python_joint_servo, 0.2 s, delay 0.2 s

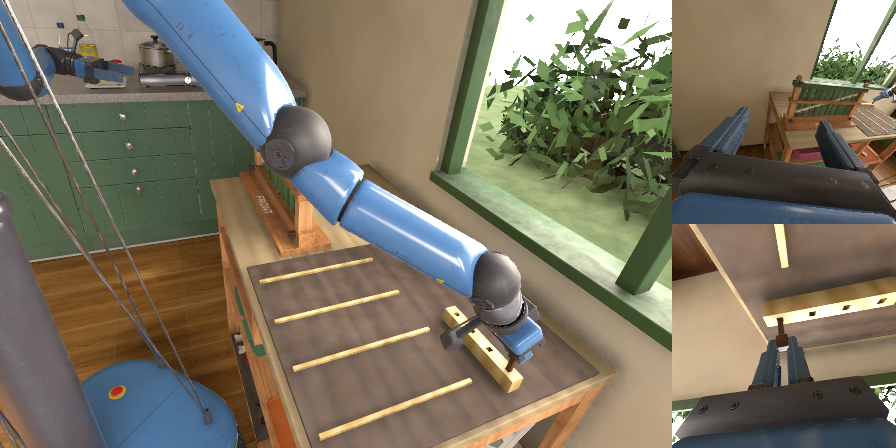R joints 83 39 32 31 -49 -59, 241 -841 89, 43 -37 -82, 65 76 0, 15. L joints 50 25 71 83 -107 94, 527 418 319, 54 -83 -14, -84 -55 0, 94. Torso joints 804. Base. Camera -319 -737 589, 78 35 -52, 45 -89 7
right.servo_j([1.452, 0.681, 0.566, 0.538, -0.853, -1.029])
right.gripper.move(0.015)
left.servo_j([0.870, 0.438, 1.237, 1.453, -1.875, 1.637])
left.gripper.move(0.094)
torso.move(0.804)
base.move(0.000, 0.000, 0.000)

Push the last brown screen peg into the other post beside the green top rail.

right.servo_j([1.440, 0.561, 0.915, 0.451, -1.050, -0.942])
right.gripper.move(0.000)
left.servo_j([0.870, 0.439, 1.235, 1.452, -1.875, 1.636])
